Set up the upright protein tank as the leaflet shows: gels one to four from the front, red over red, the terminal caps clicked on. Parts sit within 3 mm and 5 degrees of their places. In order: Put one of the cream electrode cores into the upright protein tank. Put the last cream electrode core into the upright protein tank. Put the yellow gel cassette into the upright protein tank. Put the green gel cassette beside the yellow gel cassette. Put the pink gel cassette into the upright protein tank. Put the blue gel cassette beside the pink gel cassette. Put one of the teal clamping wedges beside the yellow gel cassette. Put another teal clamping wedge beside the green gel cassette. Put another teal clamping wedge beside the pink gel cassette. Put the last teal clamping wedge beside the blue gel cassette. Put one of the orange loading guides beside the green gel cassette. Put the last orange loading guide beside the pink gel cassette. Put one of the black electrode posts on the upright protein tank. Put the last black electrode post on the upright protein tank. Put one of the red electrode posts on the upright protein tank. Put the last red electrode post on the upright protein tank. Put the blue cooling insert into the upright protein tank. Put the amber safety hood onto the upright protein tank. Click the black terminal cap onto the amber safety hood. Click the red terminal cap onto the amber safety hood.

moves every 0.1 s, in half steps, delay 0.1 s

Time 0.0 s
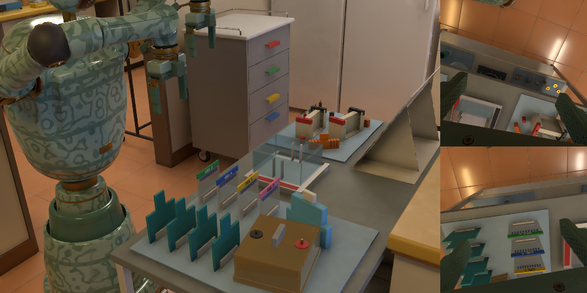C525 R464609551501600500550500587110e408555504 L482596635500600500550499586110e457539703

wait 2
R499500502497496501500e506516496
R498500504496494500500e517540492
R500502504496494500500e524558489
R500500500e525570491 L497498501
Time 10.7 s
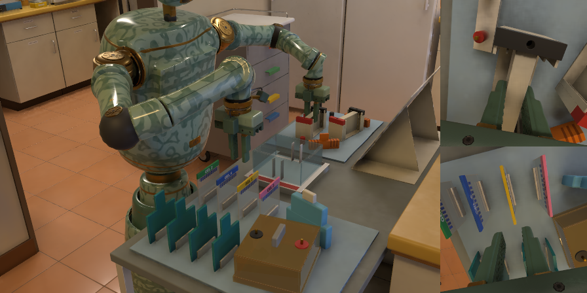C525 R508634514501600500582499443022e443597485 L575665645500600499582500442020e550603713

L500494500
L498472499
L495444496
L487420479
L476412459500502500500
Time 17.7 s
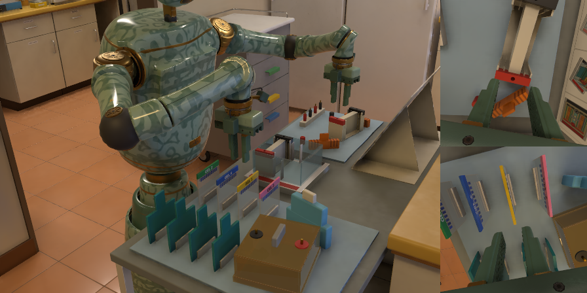C525 R508634514501600500582499443022e443597485 L598644633500600499568499427037e562610692

L534546532
L511544511
L501524503
L500506500
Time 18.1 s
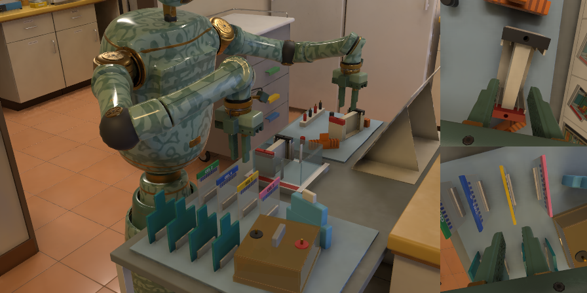C525 R508634514501600500582499443022e443597485 L605652639500600499567499425037e560615693

hold
hold
L499514497500502500500
L499528497
L501538498
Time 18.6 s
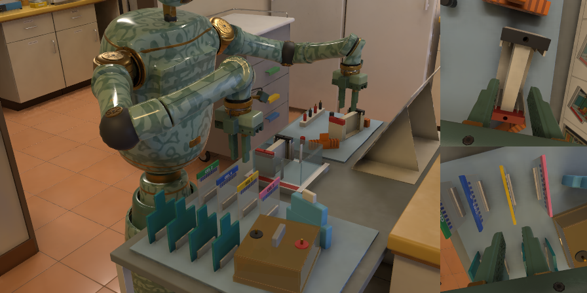C525 R508634514501600500582499443022e443597485 L605653639501600499566499425037e559616693

L501540498
L497540501
L497534501
L500520500
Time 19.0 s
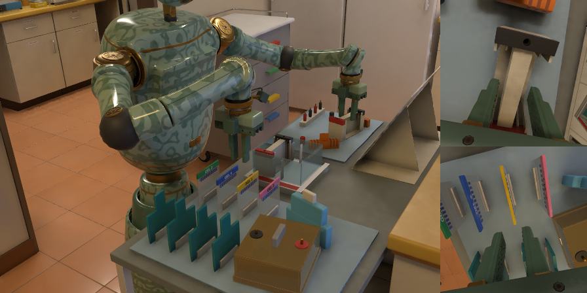C525 R508634514501600500582499443022e443597485 L605662638501600499566499425037e558621692

L500506500500500500463
hold
hold
hold
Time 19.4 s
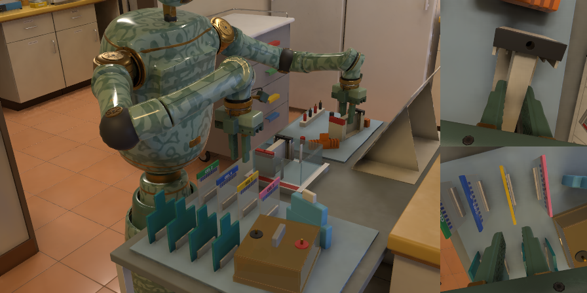C525 R508634514501600500582499443022e443597485 L605664638501600499566499425020e557622692

L500494500
L498472499
L495444496
L484420480501498498500
L473412462501496498500
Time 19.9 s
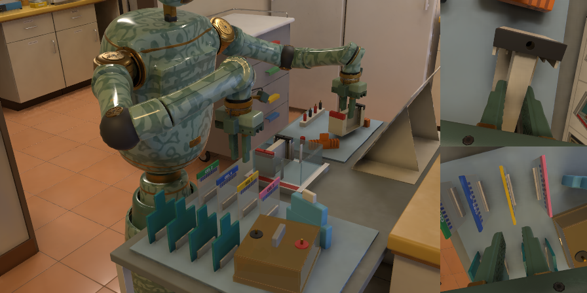C525 R508634514501600500582499443022e443597485 L605657638501600499566499425020e558619692

L459426439500494500500
L445446420500494500500
L435462407500492500500e525484446
L431470403500492500500
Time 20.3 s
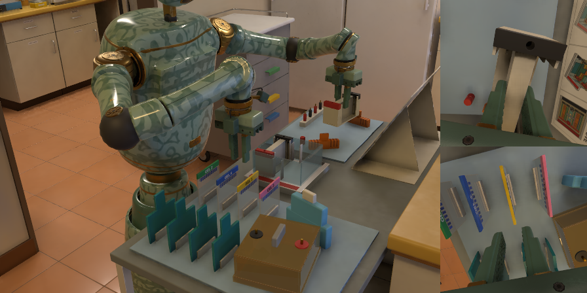C525 R508634514501600500582499443022e443597485 L595644624502600500570499428020e564611688

L431476401500492500500
L431476401500492500500
L431476403500492500500
L431474403500492500500e514478412
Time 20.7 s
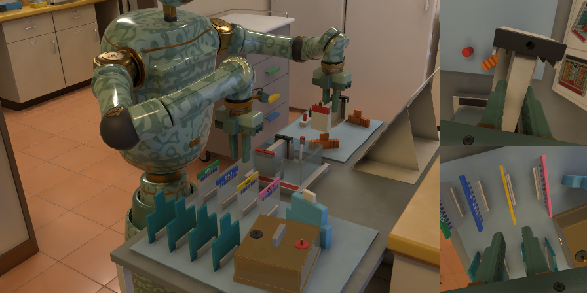C525 R508634514501600500582499443022e443597485 L580639603502600501574499433020e569607673

L431474403500492500500e508478405
L431476403501492498500e502474403
L431476403501492498500e494470402
L432478406500492500500e487474403
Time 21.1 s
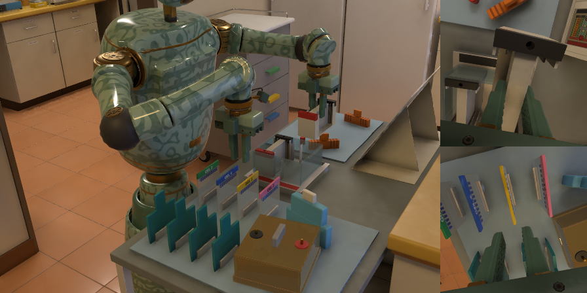C525 R508634514501600500582499443022e443597485 L564634580502600503579500438020e570600648

L437490412498494499500
L445508424498494499500
L465528455
L486538483
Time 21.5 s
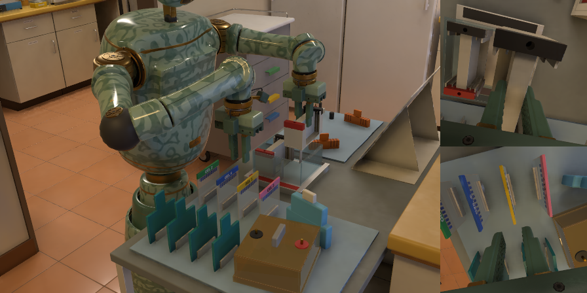C525 R508634514501600500582499443022e443597485 L554635565503600503581499442020e567598634

L498528499
L501508503500500500500
L499498502
hold
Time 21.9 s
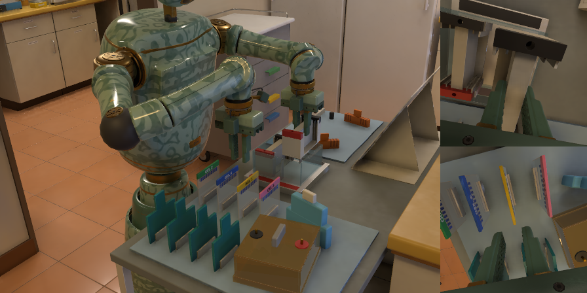C525 R508634514501600500582499443022e443597485 L553640565502600502581499442020e565602632

hold
L500502500
L500508500
L498508499
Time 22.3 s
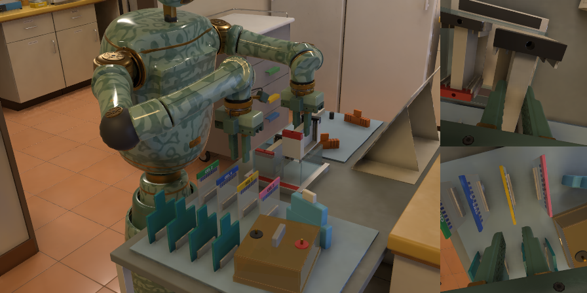C525 R508634514501600500582499443022e443597485 L553641564502600502581500442020e565603632

L498508499
L498504499
L496502498
L498502499
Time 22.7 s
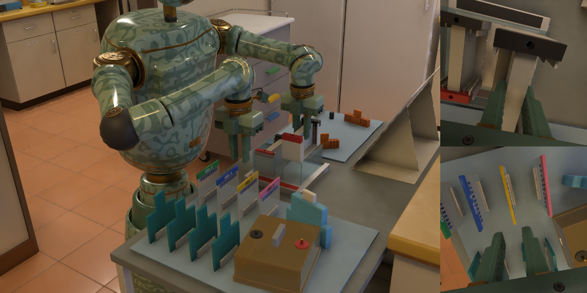C525 R508634514501600500582499443022e443597485 L553643564502600502581500442020e565604632

L497506501
L502508501497500503500e497522507
L504510502494500504500
L504512502495500502500
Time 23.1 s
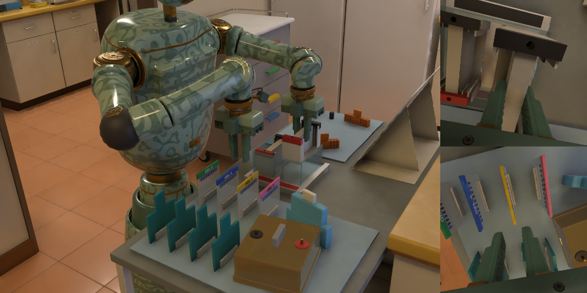C525 R508634514501600500582499443022e443597485 L553645564501600501581500442020e564607632

L501516503497500501500
L499528502
L497542501
L497548501
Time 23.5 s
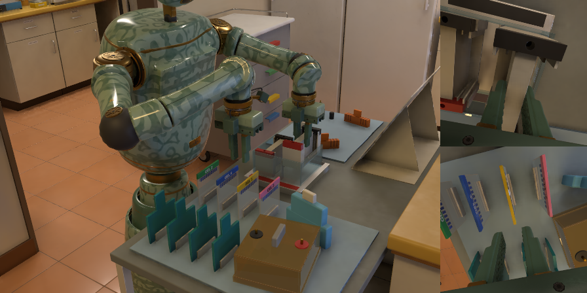C525 R508634514501600500582499443022e443597485 L554650564500600499581499442020e564612634

L497548501
L499540502
L499528502e488530503
L499514502e490520502
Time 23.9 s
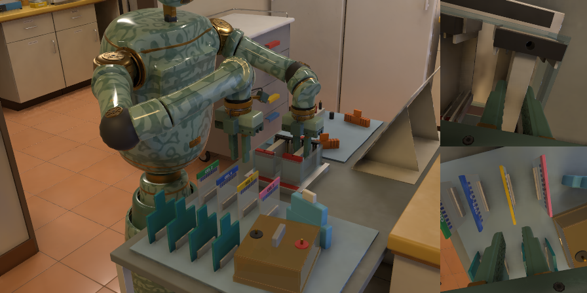C525 R508634514501600500582499443022e443597485 L554660564500600499581500442020e561619635

Le497508501
hold
hold
R503504508 L500502500500500500510
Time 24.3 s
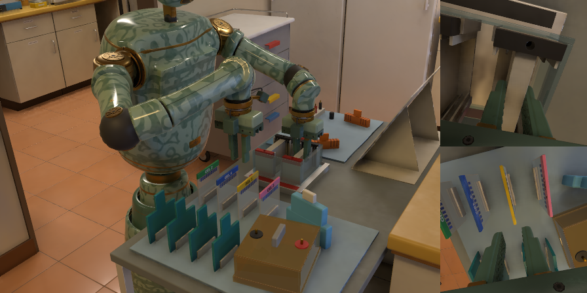C525 R508634514501600500582499443022e443597485 L554661564500600499581499442020e560622635

R510512517 L500498500500500500507
R520530530 L500478500
R525546539 L499452502
R518552529 L501434507498502499500
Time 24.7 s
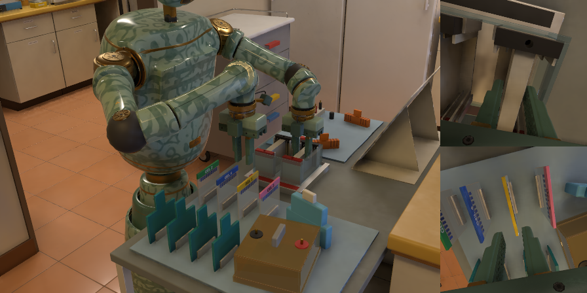C525 R511639519501600500582499443022e446599486 L554658564500600499581499442027e561621635

R507548514 L508430517500508500500
R500530504 L526440546502522496500
L546456576501534494500
L557468596501542492500e521492589
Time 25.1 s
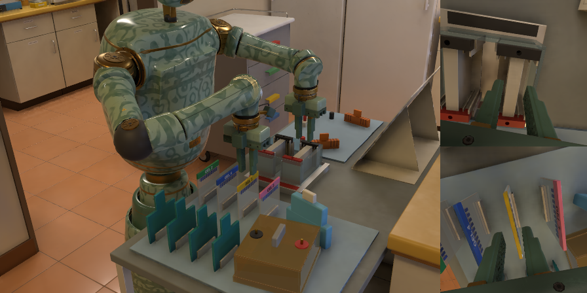C525 R513647521501600500582499443022e449605488 L557645571502600499574497433027e566611638

L559476601504544491500e516490594
L559478601506546492500e512484599
L559480601506546492497e506486598
L560480604506546492500e499482600
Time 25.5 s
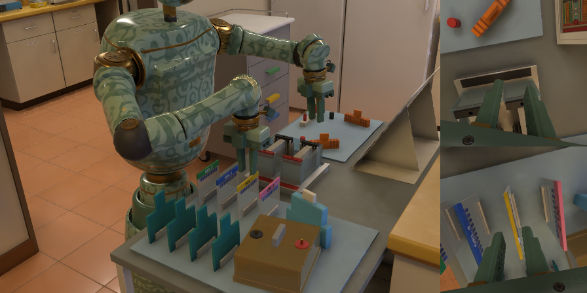C525 R513647522501600500582499443022e449605488 L570640592509600499549495413027e570608658

L560480604508546492500
L559478601508544491500
L554480597508542491500
L544484580508534492500
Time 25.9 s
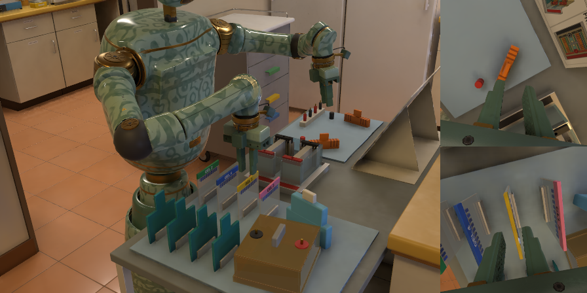C525 R513647522501600500582499443022e449605488 L582635613515599499517497402024e568606679

L534488558506524496500
L517492531503514497500
hold
L499500502
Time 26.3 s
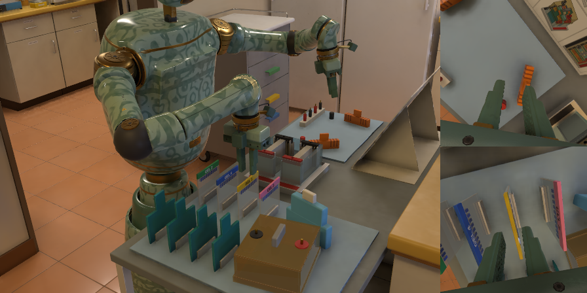C525 R513647522501600500582499443022e449605488 L588633623518598500501499400024e565605689

hold
R500502500 L500500500
R498518499499500502500
R499534497
R499542497
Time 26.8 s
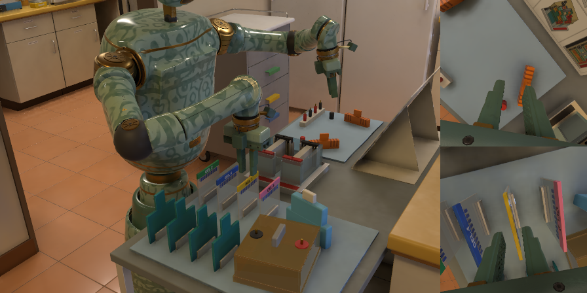C525 R513649522500600500582500443022e449606488 L588633623518598500502500400024e565605689

R498540499
R497524501
R499508502498500499478
hold
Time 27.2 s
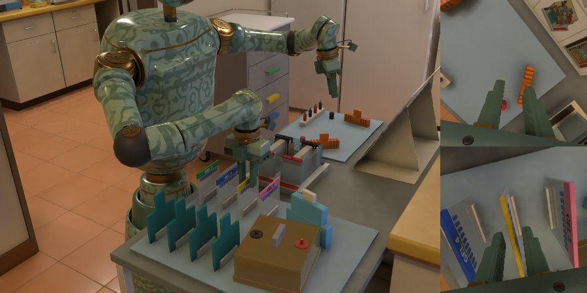C525 R513656521500600500582500443022e448610489 L588633623518598500502500400024e565605689

hold
hold
R498496499
R498476499e500494500
R499450502
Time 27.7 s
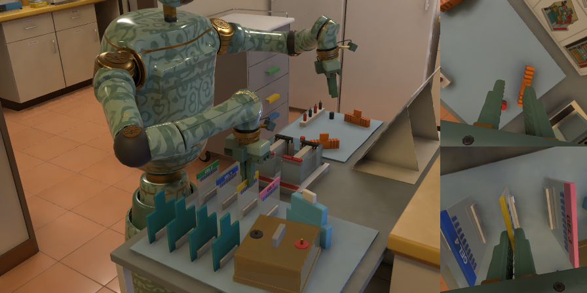C525 R513656521500600499582499443004e448610489 L588633623518598500502500400024e565605689

R502426510
R507414520503500499500
R514416543
R521428568503500497500
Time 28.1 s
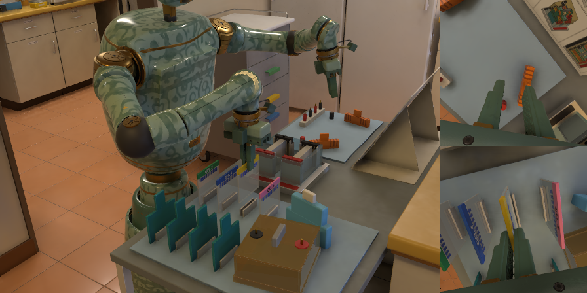C525 R513642523501600500582499443004e451603488 L588633623518598500502500400024e564605689

R531448591505500498500e571472528
R536464604506500496500
R539474612506500496500
R538476614507500494500
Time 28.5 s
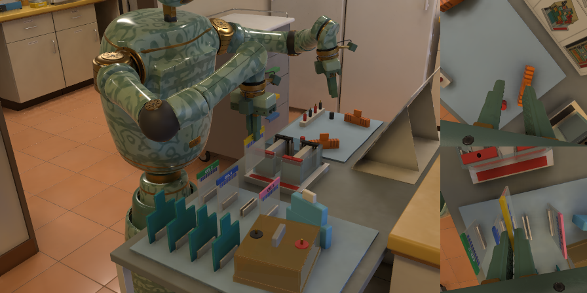C525 R519631541502600503582500443004e465596494 L588633623518598500502500400024e565605689

R538476614509500495500
R537480612509502495500
R535494606506502496500
R532510594504500495500
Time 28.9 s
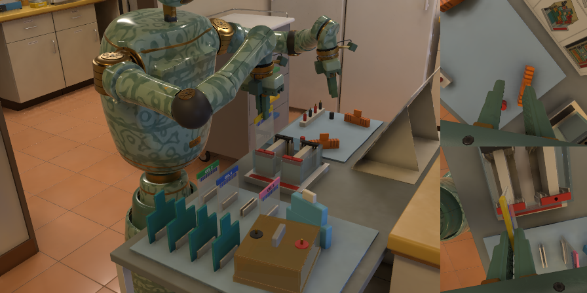C525 R528626565505600508582500442004e482595508 L588633623518598500502500400024e565605689

R519528558
R508540521503500497500
R501530503
hold
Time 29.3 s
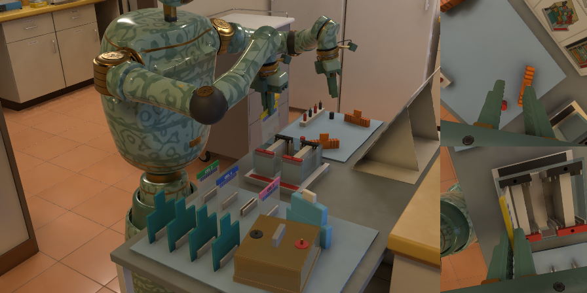C525 R532631579507599509582500442004e489599517 L588633623518598500502500400024e565605689

hold
hold
R498504499
R500510500
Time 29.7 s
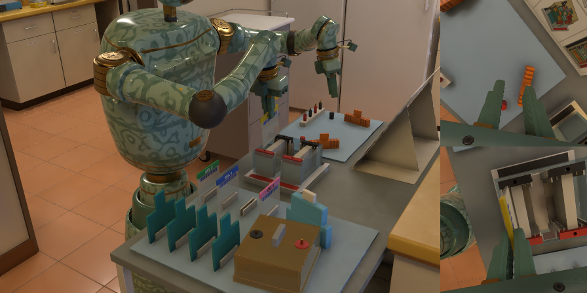C525 R532632579507599510581500442004e488600516 L588633623518598500502500400024e565605689

R499512502
R499508502
R500504500
R500502496
